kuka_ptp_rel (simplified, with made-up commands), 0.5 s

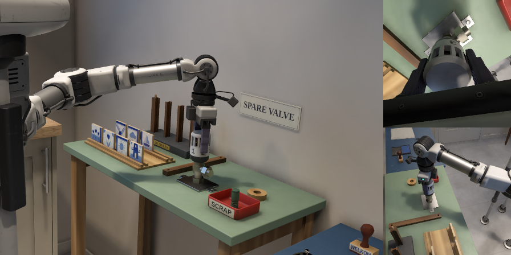R joints -21 95 80 82 -94 -100 166, 785 -196 119, 0 0 -100, -74 -68 0, 59. Torso joints 606. Camera -400 -751 521, 87 43 -26, 46 -89 6

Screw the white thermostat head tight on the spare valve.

PTP_REL {A1 -0.15, A2 0.59, A3 0.80, A4 -0.02, A5 -0.81, A6 0.84, A7 -22.51}
GRIP(67.5)
